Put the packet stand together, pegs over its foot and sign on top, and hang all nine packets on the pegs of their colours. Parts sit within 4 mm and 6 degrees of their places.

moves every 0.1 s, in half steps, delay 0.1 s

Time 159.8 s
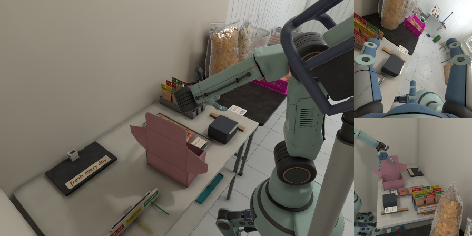C539 R542624454554533577583490446142t500418647i571541647m429541647e581559389

hold
R500496500
R500486500e502488500
R500474500e500474500
R500462500e500462500
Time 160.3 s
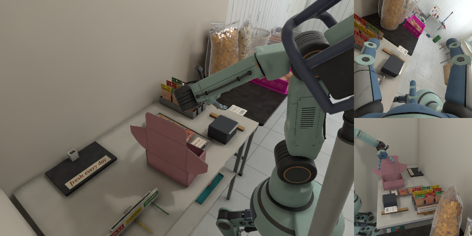C539 R542621454554533577583490446142t500418647i571541647m429541647e581559389

R498454500e504458499
R498448500e506460499
R500452500e504460499
R500460500e500460500
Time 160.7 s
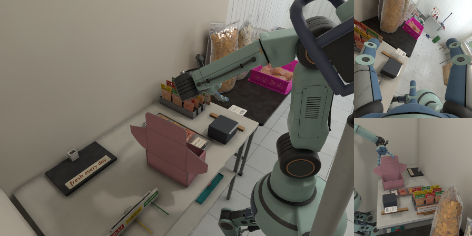C539 R542611454554533577583490446142t500418647i571541647m429541647e582550389

R500460500e500460500
R498462500e500460500
R500460500e498460500
R500458500500500502500e500456500
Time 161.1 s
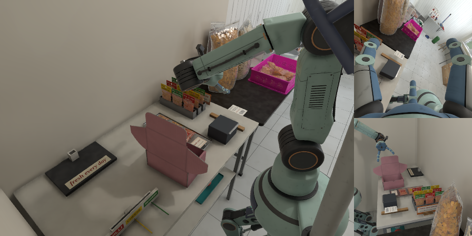C539 R541602454554533577583490446142t500418647i571541647m429541647e582541389

R498460500e498454500
R498460500e496454501
R498460500e496454501
R500460500e496454501
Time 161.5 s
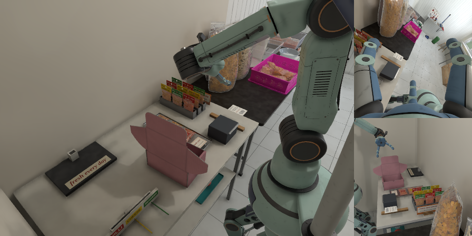C539 R541593454554533577583491446142t500418647i571541647m429541647e582531389

R500462500e494454501
R500472500e490456502
R502482500500500498500e488462502
R502496500
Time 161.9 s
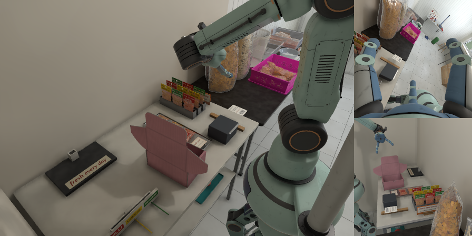C539 R541585454554533577584491446142t500418647i571541647m429541647e581521389

hold
hold
hold
hold
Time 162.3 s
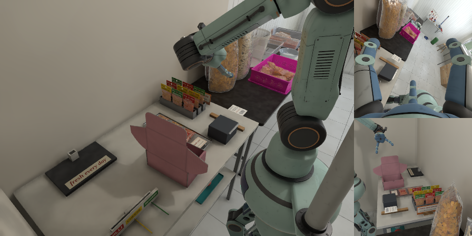C539 R542585454554533577583490446142t500418647i571541647m429541647e580519389

R492498502497504507500t500505500i495497500m505497500
R494498501497508515500t500512500i490494500m510494500
R498496500495512526500i490494500m510494500
R500496500494516530500t500509499i491495499m509495499
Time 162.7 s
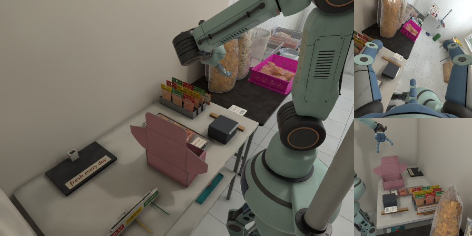C539 R541585454555539574582496442131t500426647i563536647m437536647e581519389

R498496500492516532500t500506500i491495500m509495500
R494498501493516534500t500506500i490495500m510495500
R494498501493518534500t500506500i490494500m510494500
R494498501492518532500t500507500i490494500m510494500
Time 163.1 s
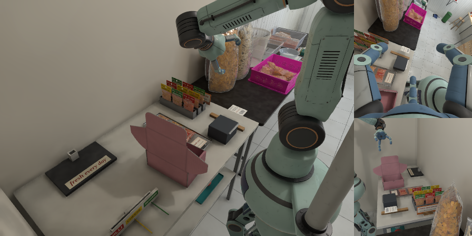C539 R540585453552556565573512432108t500435647i552530647m448530647e585519388

R492500500492518532500t500507500i490494500m510494500
R487502498492518532500t500508500i490494500m510494500
R485500499492518530500t500508500i490494500m510494500
R485502499492520530500t500509500i490494500m510494500
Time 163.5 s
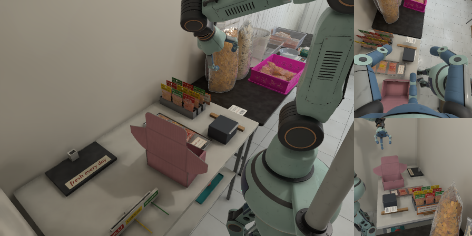C539 R538586453545571554558523422084t500444647i541523647m459523647e587518387

R486502501492520530500t500509500i490494500m510494500
R486502501492520532500t500511500i495497500m505497500
R484504499492520532500t500512500i496498500m504498500
R482506500492522530500t500512500
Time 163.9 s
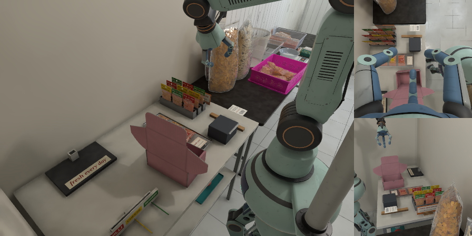C539 R535587453534584543538530413061t500456647i531518647m469518647e589518386

R480504500491522528500t500505499i490494497m510494497
R480506500491522528500t500504500i499500500m501500500
R482506500491522528500
R482504500491522528500i504502501m496502501
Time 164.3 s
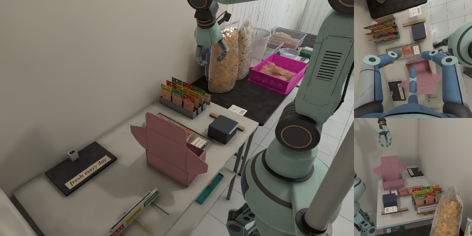C539 R530589452521592533515530406048t500465646i526515646m474515646e589518386

R480504500490524529500
R480506502489524527500
R480508502489526527500
R480506502489526527500
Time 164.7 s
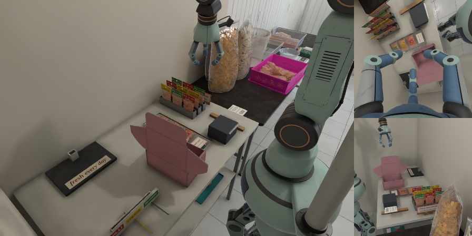C539 R525590452506597523492524403052t500466647i529517647m471517647e589518385

R482506502489526525500
R482506502491526524500
R480506504491526524500
R481504506488526523500
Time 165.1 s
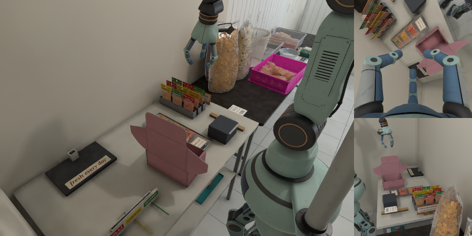C539 R520592452492598516469512406052t500466647i529517647m471517647e589518385

R483504506488526523500
R483506506489528525500
R483506508488528523500
R484504509486528521500
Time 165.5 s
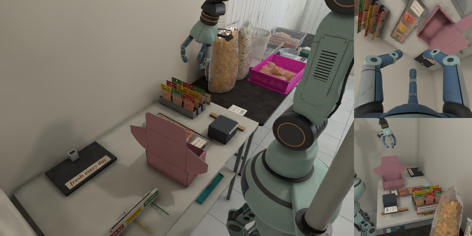C539 R516593454477597510449497414052t500466647i529517647m471517647e589518384

R484504509486528521500
R484506509488528521500
R486506511488528521500
R488504511488528521500
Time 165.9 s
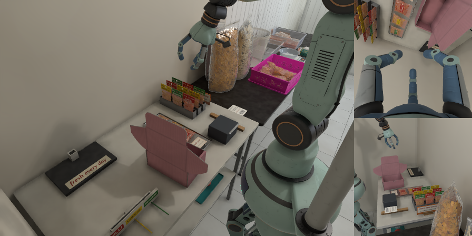C539 R512594456464593507433480428052t500466647i529517647m471517647e588518385

R488504513488530519500
R489504515486530519500
R489504517486530519500
R489504517487530517500
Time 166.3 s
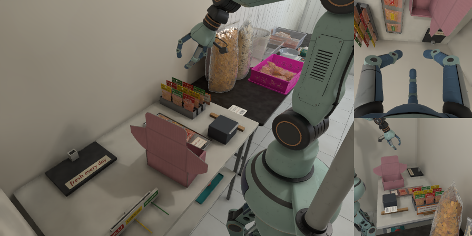C539 R509595459452587508423462448052t500466647i529517647m471517647e588518385

R491504516487530517500
R493504518486530519500
R496504519485528517500
R496504521485530517500
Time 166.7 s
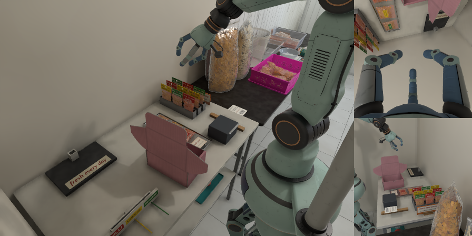C539 R507595462444582510420449468052t500466647i529517647m471517647e587518386

R496504519487530517500
R498506519487532517500
R498506521485532515500
R500506522485530515500
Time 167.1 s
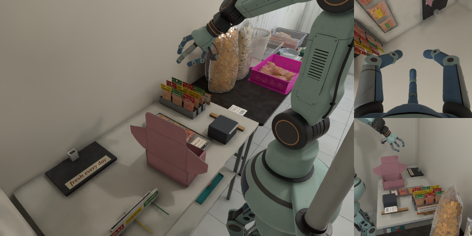C539 R506597467436575517424436497052t500466647i529517647m471517647e586518386

R502506522485530515500
R505508524485532515500
R505508524485530515500
R504508522485530515500
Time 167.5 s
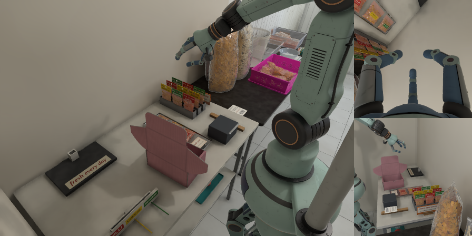C539 R506598473432570524434428522052t500466647i529517647m471517647e586518387

R506508521487530515500
R510510520485532515500
R510510520484532513500
R510510520484530513500
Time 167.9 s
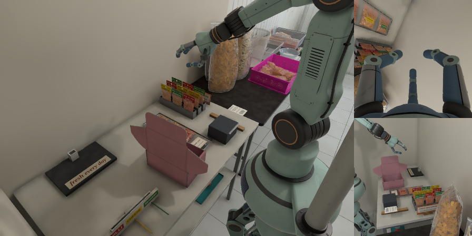C539 R508600478431565532450426544052t500466647i529517647m471517647e585519388

R512512520484532513500
R512512520484532513500
R514512518484530513500
R518514517484530511500
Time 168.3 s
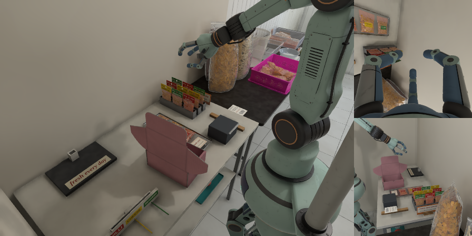C539 R511602482433563541471428563052t500466647i529517647m471517647e585519389

R517516515484532511500
R517518513484532511500
R521522512484532511500
R522524510484534509500
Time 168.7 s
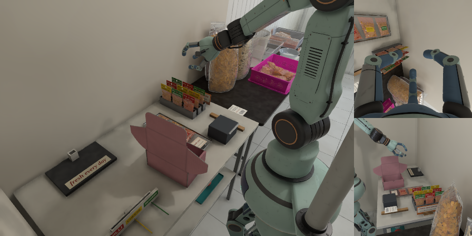C539 R515606486438562548494435576052t500466647i529517647m471517647e584519390

R526528505483534508500
R527532503483532506500
R532538498484534501500
R535542491485534497500
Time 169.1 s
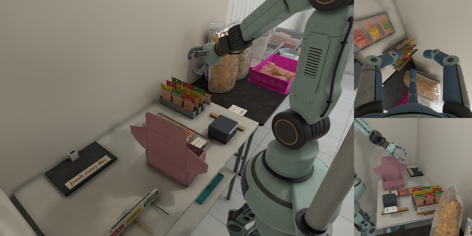C539 R521613487448566554518446582052t500466647i529517647m471517647e584519391

R534540485487534495500
R531540481488536492500
R525532483491536494500
R517524484495534495500
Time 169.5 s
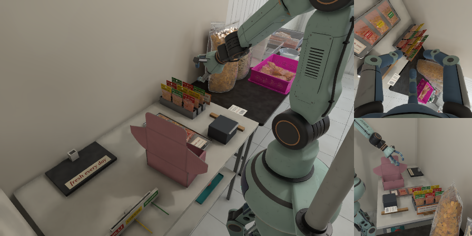C539 R529621484466573559537453580052t500466647i529517647m471517647e584519390

R508512490498522498500
hold
hold
hold
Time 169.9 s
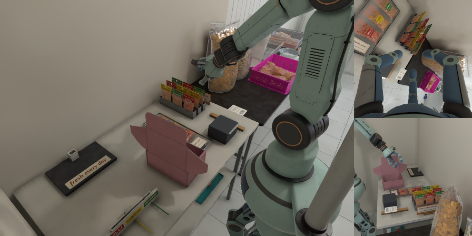C539 R531624482475575562547454575052t500466647i529517647m471517647e584519390

R502504500500516500500
R504508497498532502500
R503510495497536507500
R507512494494536509500
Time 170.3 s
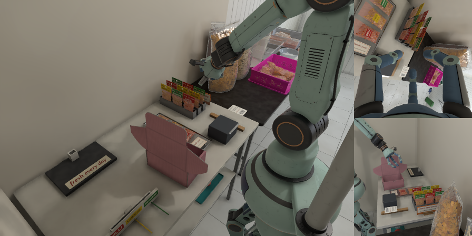C539 R531625482484575564559455567052t500466647i529517647m471517647e582519391

R509514494492534510500
R511516492491536508500
R512518489491536508500
R513520491489534508500
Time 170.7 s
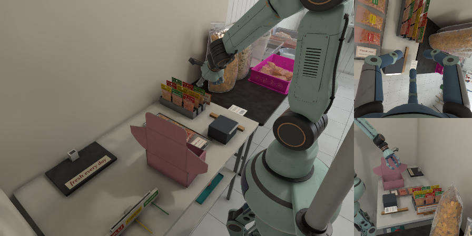C539 R534628480496578563578463551052t500466647i529517647m471517647e580519394

R511516494491526508500
R507510494495518505500
hold
R500502498
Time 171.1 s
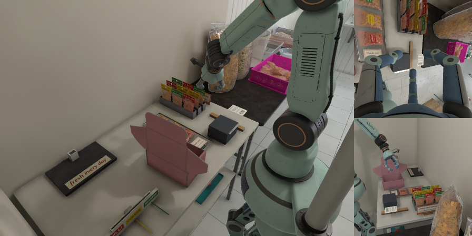C539 R536631479503581559587469538052t500466647i529517647m471517647e577520396

R500500500500500500500
hold
R500500500 B500500499
B504501491
B510504477
B517506461
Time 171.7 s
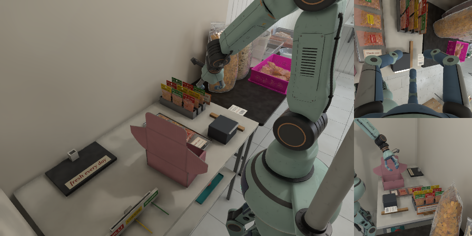C539 R537631479504581559588469537052t500466647i529517647m471517647e577520396

B522508448
B527509438
B529509433
B530509431
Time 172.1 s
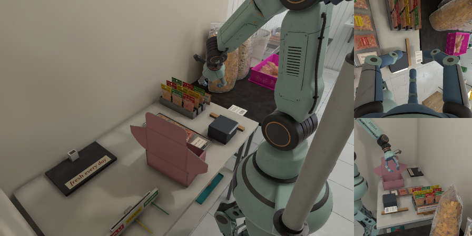C539 R541631485512581558592469523052t500466647i529517647m471517647e569520398

B528509434
B524508442
B520507453
B514505467
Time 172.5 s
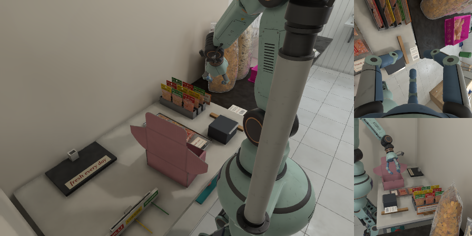C539 R548631493524581554595469505052t500466647i529517647m471517647e558520402

B507502484
hold
hold
hold
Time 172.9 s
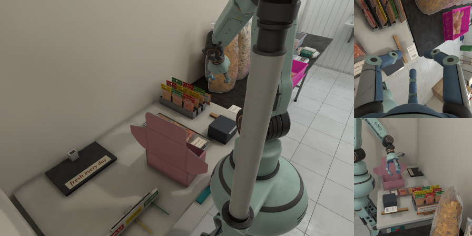C539 R551631496527581552595469498052t500466647i529517647m471517647e555520404

hold
hold
hold
hold
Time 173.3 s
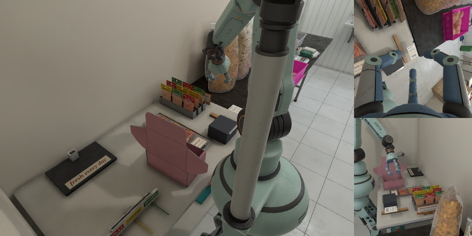C539 R551631496527581552595469499052t500466647i529517647m471517647e555520404

R506504511501494496500
R513510526503484493500
R519516541505476493500
R520520549505472495500
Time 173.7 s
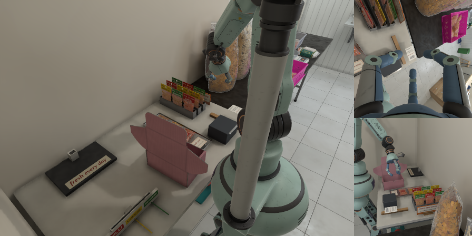C539 R553632498526580555594467504052t500466647i529517647m471517647e555520406

R513526546504478507500
R508528537500490522500
R506522527498502531500
R504516522497512533500
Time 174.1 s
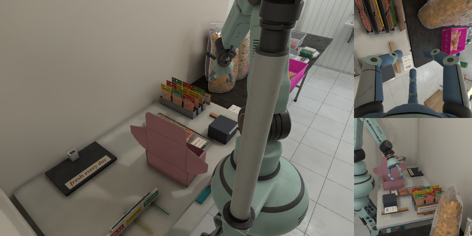C539 R555638508513580559595472517052t500466647i529517647m471517647e555522414

R505516524497514533500
R506516529496514531500
R508518531496516531500
R507520535494514532500
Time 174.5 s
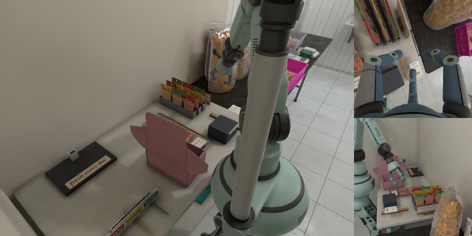C539 R556642513498582557600497508052t500466647i529517647m471517647e558524421

R507528544492510532500
R504538550492504530500
R499546543490490522500
R496550531488476511500
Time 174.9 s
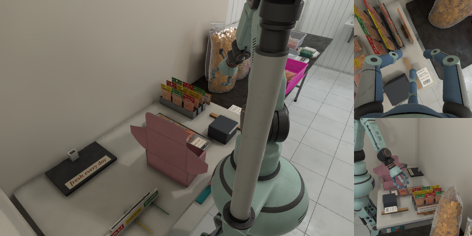C539 R557649523482583552598521499052t500466647i529517647m471517647e562530434

R497548517488468502500
R497544505487466497500
R497540496489468494500
R497540495488468492500
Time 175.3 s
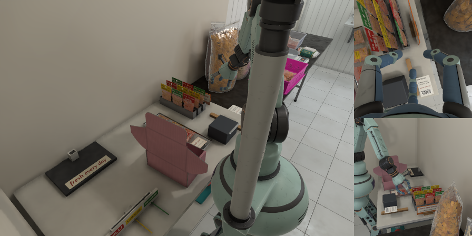C539 R556659526469587539595526518052t500466647i529517647m471517647e566538447

R498538492488468490500
R500536492485468489500
R500534490485468489500
R500532490487470488500
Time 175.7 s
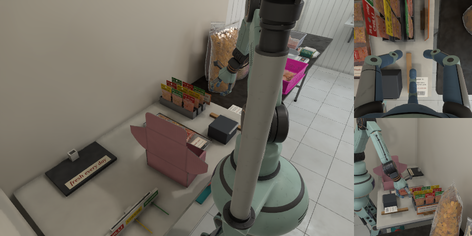C539 R555668524468592522590522538052t500466647i529517647m471517647e566545454

R502528489487470486500
R502524491487468484500
R500522492489468484500
R501518494491472484500
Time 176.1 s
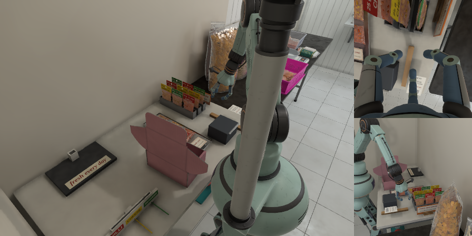C539 R556674521474596505580519557052t500466647i529517647m471517647e565550459

R499512494490472482500
R497508496490472482500
R498506498493478485500
R500504500496486491500
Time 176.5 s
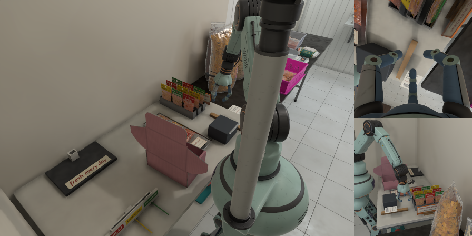C539 R556677520487599493568514572052t500466647i529517647m471517647e561554462

R500502500497492496500
R500500500500498498500
R500500500
R500500500500500500500
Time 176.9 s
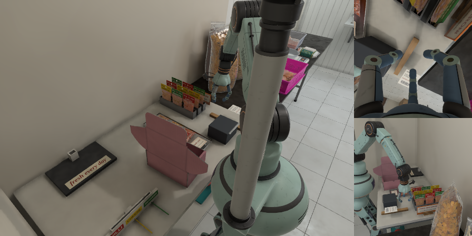C539 R556678520492599490564512576052t500466647i529517647m471517647e560555463

R500504500
R498524500
R496548499
R494568499
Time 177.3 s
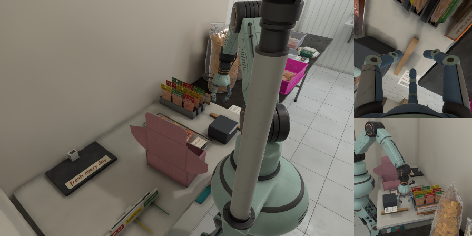C539 R556679520492599490563512576052t500466647i529517647m471517647e559557464

R494578501
R496580501
R498574498500498502500
R498556500
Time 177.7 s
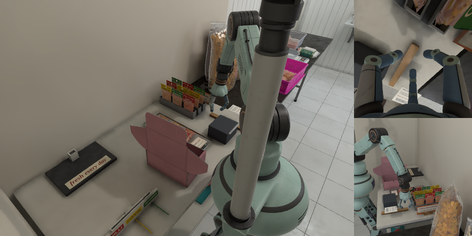C539 R555696520492599490564513576052t500466647i529517647m471517647e559567471

R500538500
R500520498
hold
hold
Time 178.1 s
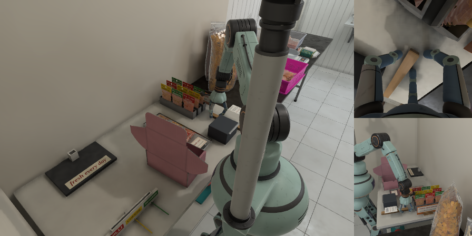C539 R555705520492599490563513577052t500466647i529517647m471517646e559573474

Rt500505500i496498500m504498500
hold
Rt500505500i496498500
Rt500505500i496498500m504498500
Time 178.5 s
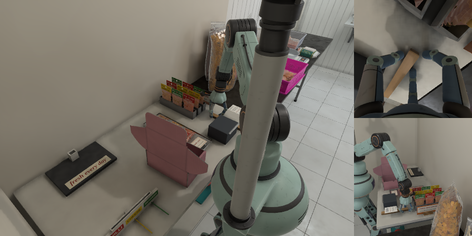C539 R555705520492599490563513577045t500470647i527515646m473515646e559573474

Rt500505500i496498500m504498500
Rt500505500i496498500
Rt500505500i496498500m504498500
Rt500501500i496498500m499500500
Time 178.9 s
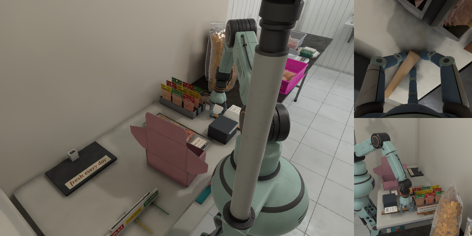C539 R555705520492599490563513577036t500476647i523513647m476514646e559573474

Rt500503499i498499499m502499499
Rt500507497i493495497m507496497
Rt500511495i489493494m512493495
Rt500510496i490493495m510493496
R500488500t500508497i493494497m503496499
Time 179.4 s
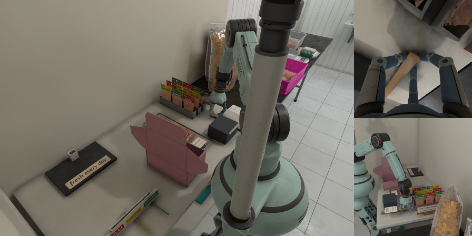C539 R555705520492599490563513577028t500477646i519513645m483512644e559573474

R500470500i495492497m499497500
R494450501m499496500
R482434504i497491498
R476420505504502501500
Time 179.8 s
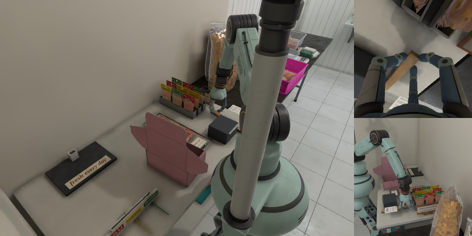C539 R554697520491599491563513577028t500477646i518513645m482511645e558569472

R477406507513506502500
R479402506521510502500t500510496i496492497m502495498
R474398503527510503500t500511496i494491496m504495498
R465400499529510502500t500512495i493491496m505494497
